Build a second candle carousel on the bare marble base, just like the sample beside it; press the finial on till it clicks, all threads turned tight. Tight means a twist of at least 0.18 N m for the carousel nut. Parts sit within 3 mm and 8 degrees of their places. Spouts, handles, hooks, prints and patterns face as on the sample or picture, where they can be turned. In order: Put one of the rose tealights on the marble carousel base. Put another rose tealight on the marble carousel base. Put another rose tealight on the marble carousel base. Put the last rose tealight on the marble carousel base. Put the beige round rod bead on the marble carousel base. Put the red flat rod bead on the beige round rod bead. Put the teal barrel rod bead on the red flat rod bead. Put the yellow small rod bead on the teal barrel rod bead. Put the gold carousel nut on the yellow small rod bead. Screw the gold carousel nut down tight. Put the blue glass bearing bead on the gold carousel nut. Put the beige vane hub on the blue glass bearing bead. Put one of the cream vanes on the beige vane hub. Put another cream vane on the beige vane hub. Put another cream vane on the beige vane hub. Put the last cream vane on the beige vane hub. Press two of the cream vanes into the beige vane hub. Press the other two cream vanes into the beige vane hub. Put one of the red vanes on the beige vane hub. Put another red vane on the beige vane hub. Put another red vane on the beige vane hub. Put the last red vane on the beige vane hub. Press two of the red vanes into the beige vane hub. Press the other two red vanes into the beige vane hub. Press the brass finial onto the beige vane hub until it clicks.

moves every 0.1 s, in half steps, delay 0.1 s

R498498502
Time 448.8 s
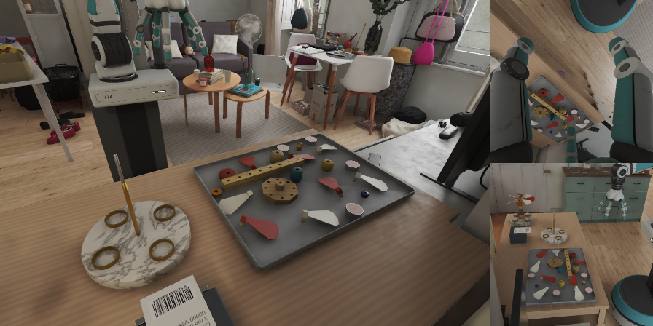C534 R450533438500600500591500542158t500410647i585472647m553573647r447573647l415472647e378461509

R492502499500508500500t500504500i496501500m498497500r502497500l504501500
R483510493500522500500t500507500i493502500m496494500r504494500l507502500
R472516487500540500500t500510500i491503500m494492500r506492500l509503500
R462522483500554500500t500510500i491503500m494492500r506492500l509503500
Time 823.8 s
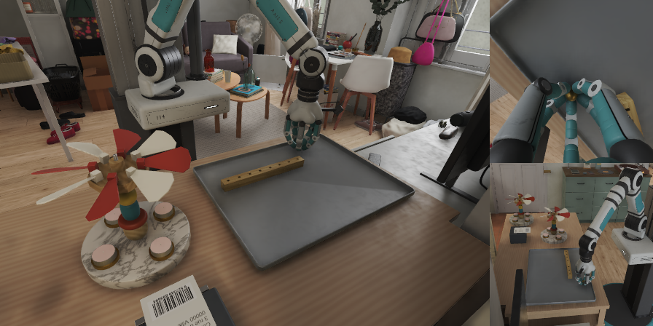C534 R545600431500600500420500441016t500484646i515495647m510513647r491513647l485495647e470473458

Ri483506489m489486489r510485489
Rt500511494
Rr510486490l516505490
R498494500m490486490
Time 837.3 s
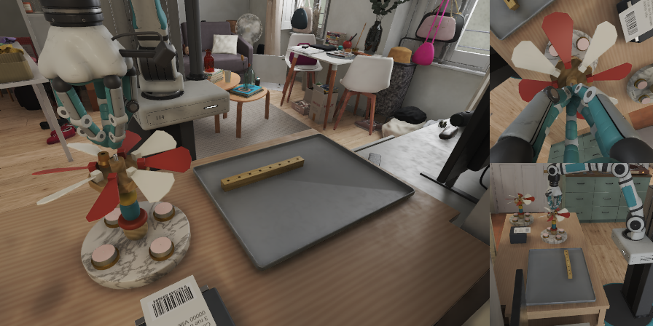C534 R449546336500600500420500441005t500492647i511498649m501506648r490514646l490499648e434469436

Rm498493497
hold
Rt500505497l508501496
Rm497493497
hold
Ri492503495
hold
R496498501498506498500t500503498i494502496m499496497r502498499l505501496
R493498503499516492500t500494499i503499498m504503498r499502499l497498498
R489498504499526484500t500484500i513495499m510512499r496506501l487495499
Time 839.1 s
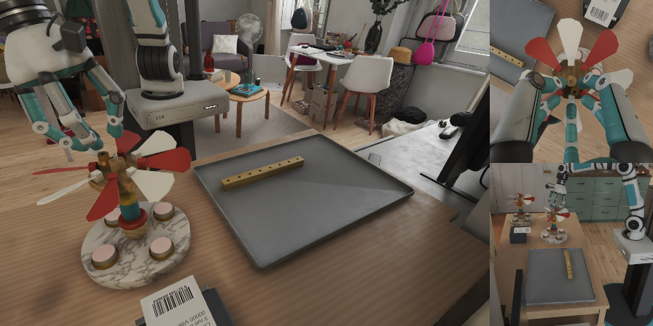C534 R444546337538592491408538505036t500473647i526493647m514521646r485521647l475492647e426466443

R491500505507524483500
R493498503504512490500
R497498504503504496500
R500500502
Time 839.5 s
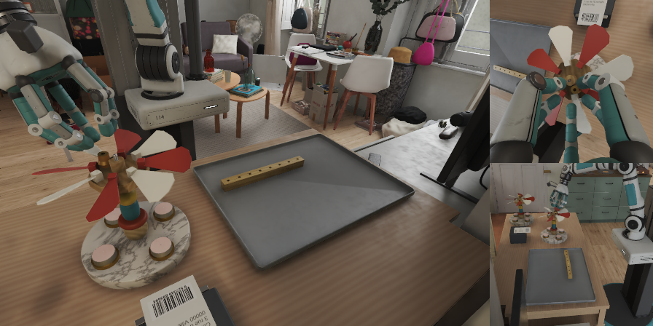C534 R442545338546588488415548520036t500474646i525492647m515521646r485521647l475492647e425466443

hold
hold
Rt500521498i494502500m503504500r497504500l505501500
Rt500531488
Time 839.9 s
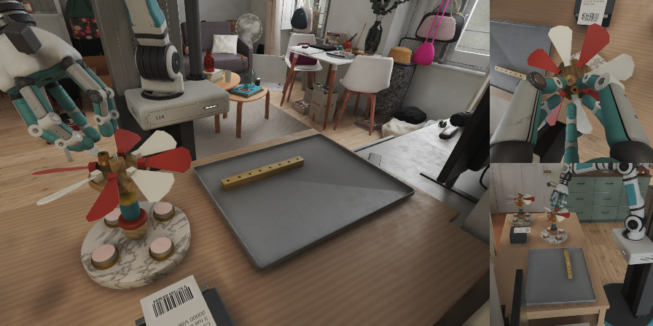C534 R442546338546588489415548521035t500475647i525492647m515521646r485521647l476492647e425466443

Rt500537473
Rt500535462
Rt500523469
hold
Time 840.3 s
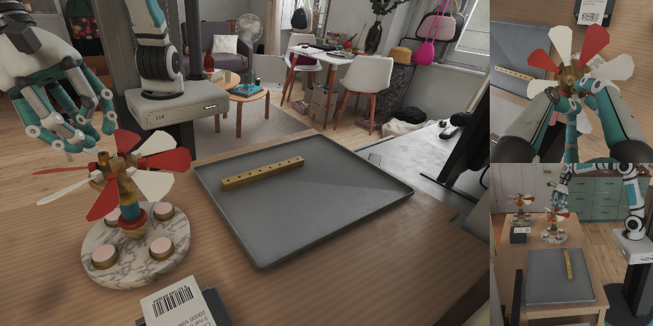C534 R442546338546588489415548521036t500516621i519493647m518525647r482525647l480493647e425466443

Rt500503491
hold
Rt500500497
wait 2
Rm493490501r507490501
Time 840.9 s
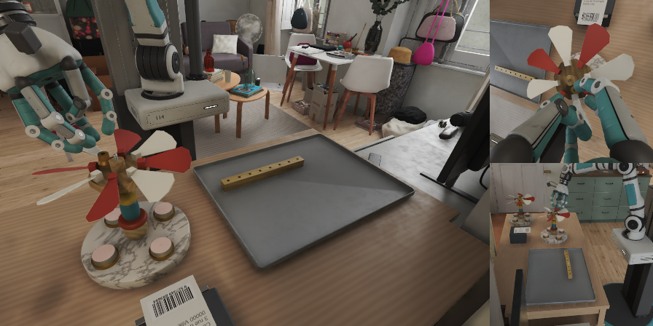C534 R442546338546588489415548521044t500528600i519494647m518525647r482525647l480493647e425466443

Rm488483492r512483493
Rm486480487r515480487
Rm486481485r514480485
Rm487483483r513483483
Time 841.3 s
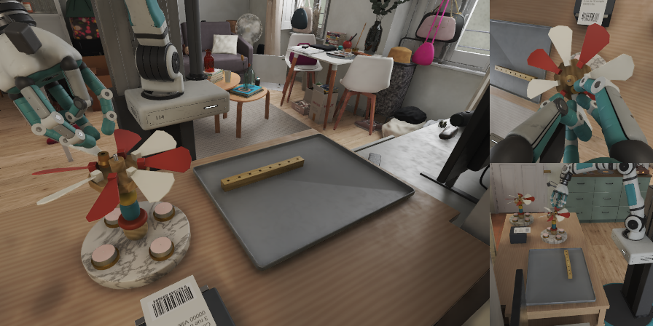C534 R442546338546588489415548521019t500528600i519494647m507510640r493510641l480493647e425466443

Rm487485482r513485482
Rm486488481r515487481
Rm484490480r516490480
Rm484492480r517492480
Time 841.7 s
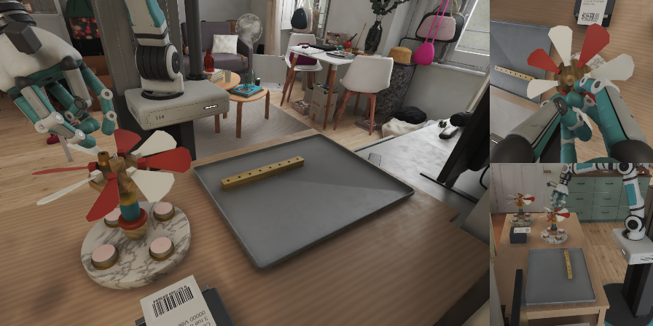C534 R442546338546588489415548521016t500528600i519494647m505491627r495491628l480493647e425466443

Rm483493480r517493480
Rm483495480r517494480
Rm482496480r517495480
Rm482496480r517496480
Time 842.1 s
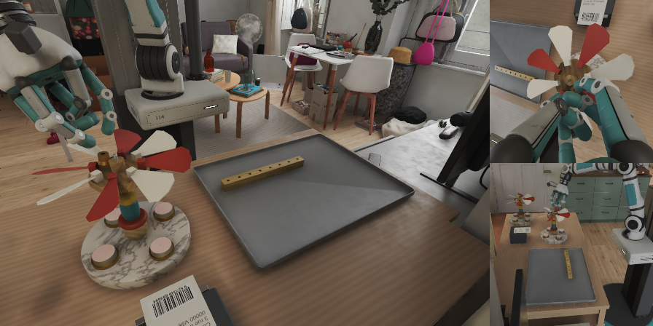C534 R442546338546588489415548521022t500528600i519494647m505486621r495486621l480493647e425466443

R498508500500494500500m482497480r517496480
R498516500500488500500m482497480r518497480
R498518498498490500500m482497480r518497480
R500516498498492500500m482498480r518497480
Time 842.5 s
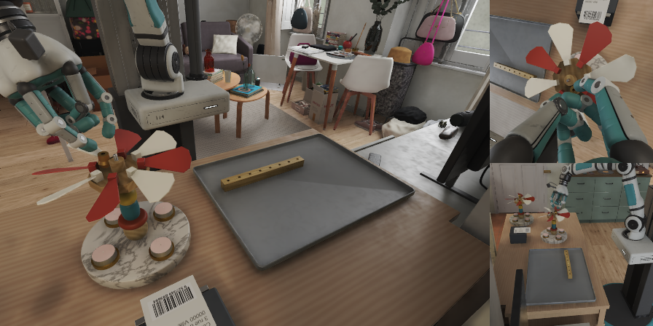C534 R442548337547588491414548516024t500528600i519494647m505485618r495485618l480493647e424467440

R500518502m482498480r518497480
R500518502m482498480r518498480
R500518502m482498480r518498480
R500518502m482498480r518498480
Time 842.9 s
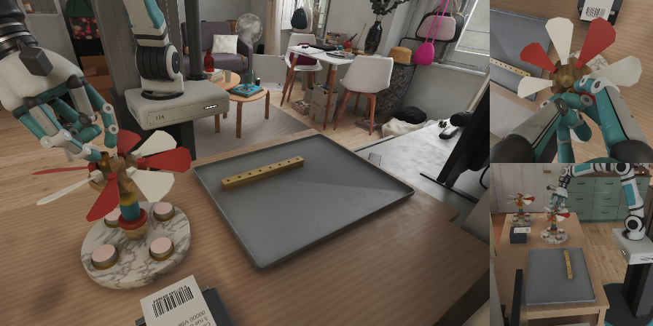C534 R442552337547588492413548514025t500528600i519494647m505484616r495485617l480493647e424468439

R498510502m482498480r518498480
R498502502m482498480
Rr517498480
hold
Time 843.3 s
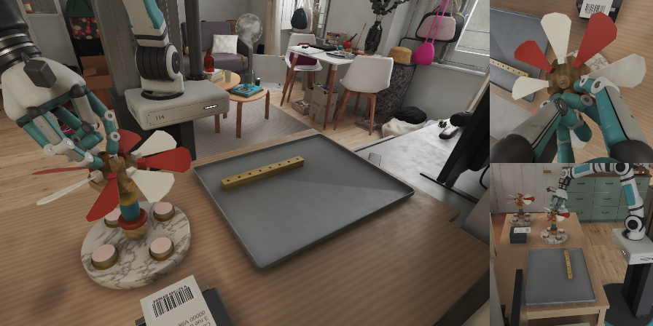C534 R442555337547588492413548514025t500528599i519494647m505484615r495484616l480493647e424468438

Ri494502500m482499480r518498480l506502500
Rt500500501r518498480
hold
hold
Ri498501499l503501500
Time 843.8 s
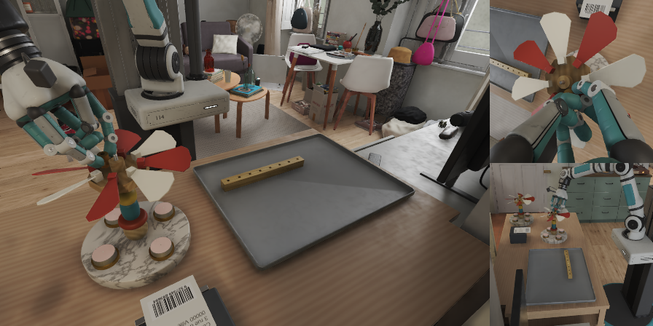C534 R442555337547588492413548514025t500528600i515495648m505484615r495485616l485495647e424468438

Ri497501498l504502499
Ri496501497l505502498
Ri496501497l506502497
Ri496501497l506501496
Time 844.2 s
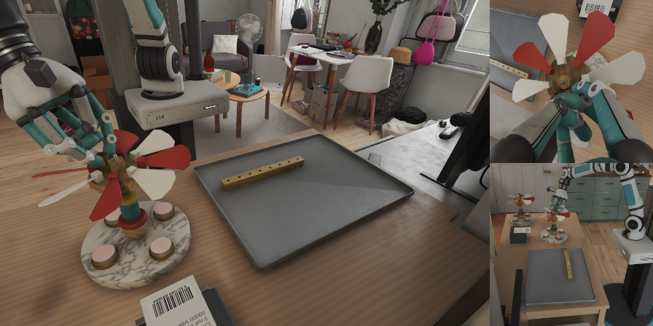C534 R442555337547588492413548514025t500528600i514496647m505484615r495485616l486497647e424468438

Ri495501497l506499495
hold
hold
hold
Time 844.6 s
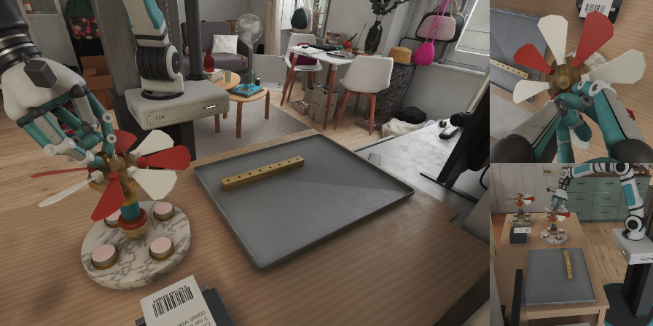C534 R442555337547588492413548514025t500528600i515496646m505484615r495485616l487496645e424468438

R500490502
R500482502
R500472502
R500466502
